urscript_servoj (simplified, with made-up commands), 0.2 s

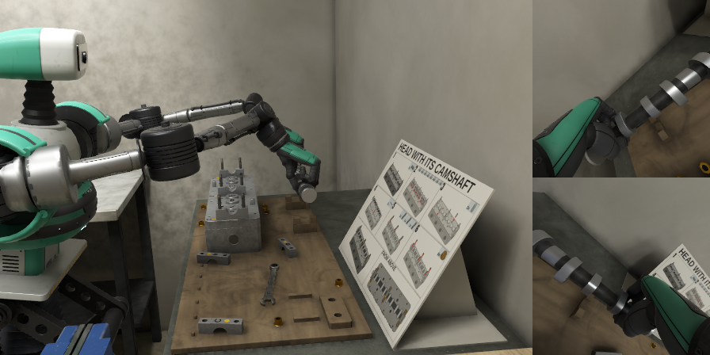R joints 105 -10 -91 54 -121 79 -116, 618 139 982, 2 -9 -100, 100 1 2, 0, tips 16 37 122, 17 53 123, 7 44 63, -10 41 57, -21 40 52. L joints 95 69 -78 86 72 -63 18, 616 425 980, 2 9 -100, -100 0 -2, 0, tips 16 -37 122, 16 -57 124, 6 -44 65, -10 -41 58, -21 -40 52. Torso joints 218. Base. Camera 466 -1036 1341, 5 97 -26, 100 -6 -5
right: servoj([1.8322, -0.1741, -1.5853, 0.9384, -2.1057, 1.3850, -2.0188])
right: rq_move(255)
right: set_thumb([0.016, 0.037, 0.122])
right: set_index([0.017, 0.053, 0.123])
right: set_middle([0.007, 0.044, 0.063])
right: set_ring([-0.010, 0.041, 0.057])
right: set_little([-0.021, 0.040, 0.052])
left: servoj([1.6551, 1.2107, -1.3589, 1.5015, 1.2559, -1.0961, 0.3068])
left: rq_move(255)
left: set_thumb([0.016, -0.037, 0.122])
left: set_index([0.016, -0.057, 0.124])
left: set_middle([0.006, -0.044, 0.065])
left: set_ring([-0.010, -0.041, 0.058])
left: set_little([-0.021, -0.040, 0.052])
set_torso([0.218])
set_base([0.000, 0.000, 0.0000])

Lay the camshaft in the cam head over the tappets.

right: servoj([1.9109, -0.1440, -1.5482, 1.0166, -2.0798, 1.4546, -2.0018])
right: set_thumb([0.019, 0.064, 0.110])
right: set_index([0.022, 0.028, 0.110])
right: set_middle([0.007, 0.045, 0.063])
right: set_ring([-0.010, 0.042, 0.056])
right: set_little([-0.021, 0.041, 0.051])
left: servoj([1.7135, 1.2434, -1.3040, 1.5553, 1.2770, -1.1938, 0.3068])
left: set_thumb([0.019, -0.063, 0.111])
left: set_index([0.022, -0.031, 0.110])
left: set_middle([0.006, -0.044, 0.063])
left: set_ring([-0.010, -0.041, 0.057])
left: set_little([-0.021, -0.041, 0.051])
